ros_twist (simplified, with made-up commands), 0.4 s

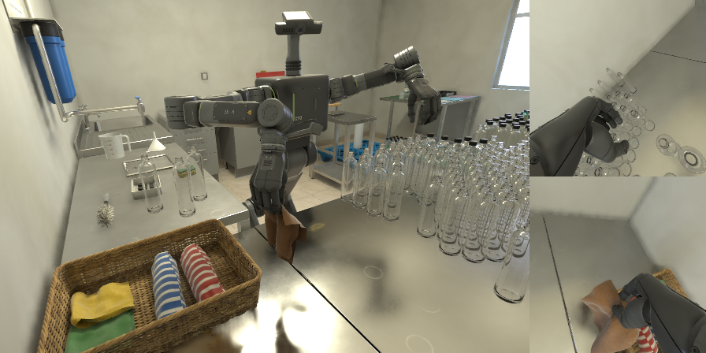R 454 -437 270, -6 22 -97, 52 -82 -22, 0, tips 15 46 122, 17 58 126, 4 54 125, -13 50 122, -27 52 109. L 442 180 394, 0 0 -100, -96 27 0, 30, tips 15 -24 125, 21 -69 125, 4 -69 125, -13 -70 122, -28 -72 110. Base. Camera 944 -806 604, -77 52 -38, 57 82 -4

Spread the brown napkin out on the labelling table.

right_twist: {linear: {x: -0.050, y: -0.167, z: 0.003}, angular: {x: 0.06, y: -0.01, z: -0.21}}
right_gripper: {position: 0.000}
right_thumb: {thumb_x: 0.000, thumb_y: 0.000, thumb_z: 0.000}
right_index: {index_x: 0.000, index_y: 0.000, index_z: 0.000}
right_middle: {middle_x: 0.000, middle_y: 0.000, middle_z: 0.000}
right_ring: {ring_x: 0.000, ring_y: 0.000, ring_z: 0.000}
right_little: {little_x: 0.000, little_y: 0.000, little_z: 0.000}
left_twist: {linear: {x: 0.000, y: 0.000, z: 0.000}, angular: {x: 0.00, y: 0.00, z: 0.00}}
left_gripper: {position: 0.031}
left_thumb: {thumb_x: 0.000, thumb_y: 0.000, thumb_z: 0.000}
left_index: {index_x: 0.000, index_y: 0.000, index_z: 0.000}
left_middle: {middle_x: 0.000, middle_y: 0.000, middle_z: 0.000}
left_ring: {ring_x: 0.000, ring_y: 0.000, ring_z: 0.000}
left_little: {little_x: 0.000, little_y: 0.000, little_z: 0.000}
cmd_vel: {linear: {x: 0.000, y: 0.000}, angular: {z: 0.000}}
